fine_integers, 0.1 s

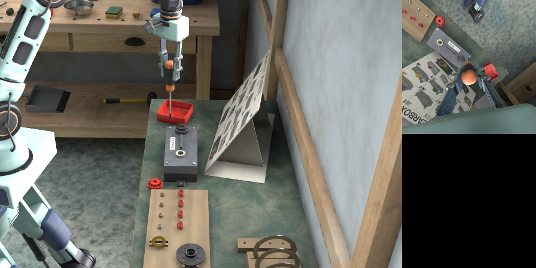R 401 394 275, -1 -1 -100, -93 37 1, 32. Base. Camera 799 -1054 1051, -16 81 -56, 98 22 3
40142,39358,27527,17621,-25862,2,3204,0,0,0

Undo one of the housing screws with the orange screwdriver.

40133,39362,26087,17635,-25868,-2,0,-11,-19,0
